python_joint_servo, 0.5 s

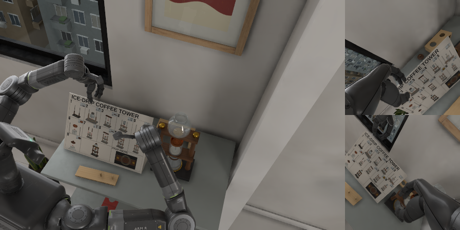R joints 84 61 -31 120 88 -103 30, 416 -267 1074, -1 1 -100, 92 38 0, 31, tips 15 24 124, 23 70 125, 6 70 125, -10 40 66, -21 39 60. L joints 106 16 -62 83 71 -110 58, 526 41 1084, -21 1 -98, -98 4 21, 28, tips 15 -25 125, 24 -69 125, 7 -68 125, -10 -40 66, -22 -38 59. Torso joints 206. Base. Camera -161 -559 2037, 61 21 -76, 42 -90 9
right.servo_j([1.458, 1.069, -0.534, 2.095, 1.533, -1.791, 0.519])
right.gripper.move(0.031)
right.move_thumb(0.015, 0.024, 0.124)
right.move_index(0.023, 0.070, 0.125)
right.move_middle(0.006, 0.070, 0.125)
right.move_ring(-0.010, 0.040, 0.066)
right.move_little(-0.021, 0.039, 0.060)
left.servo_j([1.856, 0.280, -1.076, 1.452, 1.246, -1.921, 1.011])
left.gripper.move(0.028)
left.move_thumb(0.015, -0.025, 0.125)
left.move_index(0.024, -0.069, 0.125)
left.move_middle(0.007, -0.068, 0.125)
left.move_ring(-0.010, -0.040, 0.066)
left.move_little(-0.022, -0.038, 0.059)
torso.move(0.206)
base.move(0.000, 0.000, 0.000)

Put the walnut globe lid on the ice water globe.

right.servo_j([1.514, 1.054, -0.491, 2.109, 1.559, -1.846, 0.546])
right.gripper.move(0.032)
right.move_index(0.023, 0.071, 0.126)
left.servo_j([1.861, 0.253, -0.975, 1.485, 1.195, -2.012, 1.017])
left.move_middle(0.006, -0.068, 0.126)
left.move_ring(-0.009, -0.040, 0.066)
torso.move(0.183)
